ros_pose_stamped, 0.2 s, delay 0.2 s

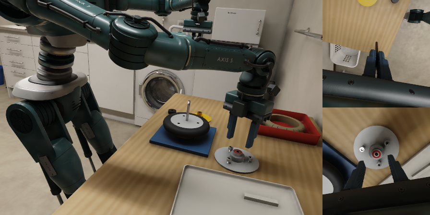R 603 -157 71, -1 -1 -100, 77 -64 0, 48. L 439 237 235, 0 -1 -100, -99 10 0, 5. Base. Camera 477 -728 371, -15 91 -38, 98 19 6
right_pose: {position: {x: 0.6031, y: -0.1565, z: 0.0710}, orientation: {x: 0.904, y: 0.427, z: -0.005, w: 0.003}}
right_gripper: {position: 0.0481}
left_pose: {position: {x: 0.4394, y: 0.2372, z: 0.2347}, orientation: {x: 0.670, y: -0.742, z: 0.003, w: 0.005}}
left_gripper: {position: 0.0053}
base: {forward: 0.0000, left: 0.0000, turn_left: 0.000}

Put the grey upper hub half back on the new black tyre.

right_pose: {position: {x: 0.6030, y: -0.1568, z: 0.0466}, orientation: {x: 0.904, y: 0.427, z: -0.005, w: 0.004}}
left_pose: {position: {x: 0.4392, y: 0.2371, z: 0.2346}, orientation: {x: 0.671, y: -0.742, z: 0.003, w: 0.005}}
left_gripper: {position: 0.0000}
